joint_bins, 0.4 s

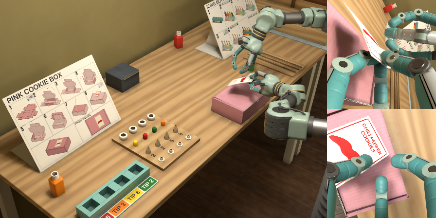R joints 102 36 -101 69 -90 77 -110, 664 -198 164, 26 38 -89, 49 -84 -22, 29, tips 0 -22 147, 20 12 147, -19 11 147. L joints 85 11 -102 106 21 -71 -61, 595 -148 159, 80 -55 -24, 25 -6 97, 0, tips 0 7 147, 6 -5 146, -7 -5 147. Torso joints 308. Base. Camera 285 1408 1123, 34 -73 -59, -90 -43 1

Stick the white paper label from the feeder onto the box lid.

128 127 128 125 128 128 128 53 128 128 128 128 128 128 128 128 128 128 126 129 127 130 128 127 0 128 128 128 128 128 128 128 128 128 128 128 128 128
